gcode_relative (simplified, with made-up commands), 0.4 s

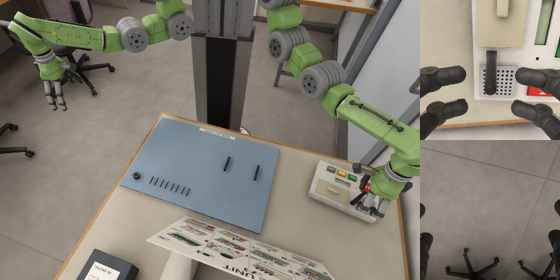R 335 -521 947, 0 0 -100, 99 11 0, 126, tips 18 -74 147, 18 74 147, -18 74 147, -18 -74 147. L 541 540 881, 2 1 -100, -95 30 -2, 44, tips 18 30 131, 18 -30 131, -18 -29 131, -18 30 130. Base. Camera 922 140 1579, -59 -12 -80, -19 98 0

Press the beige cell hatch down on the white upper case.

T2 G91 G1 X-15.9 Y-9.8 Z45.3 A0.0 B0.0 C0.0 S52.6
T2 M100 (thumb) 0.0 5.1 5.0
T2 M100 (index) 0.0 -6.8 7.1
T2 M100 (middle) 0.0 -6.4 7.4
T2 M100 (ring) 0.0 6.8 7.1
